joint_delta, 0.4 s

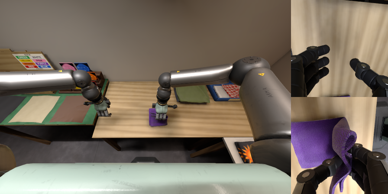R joints 91 24 -112 104 -70 1 -11, 446 -99 862, -11 0 -99, -99 0 11, 0, tips 0 -4 142, 23 12 147, 0 14 150, -23 11 147. L joints 99 54 -116 120 -68 -12 -27, 469 264 903, 14 0 -99, 99 -1 14, 36, tips 0 28 145, 23 -26 147, 0 -26 146, -23 -26 147. Torso joints 769. Base. Head 0 52. Camera 130 1 1489, 61 0 -79, 0 -100 0

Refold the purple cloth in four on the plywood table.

R484473492407499555437500t500519488i500499500m500474489 L500500500500500500500499t500500500i500500500m500499500r500500500 B500500500
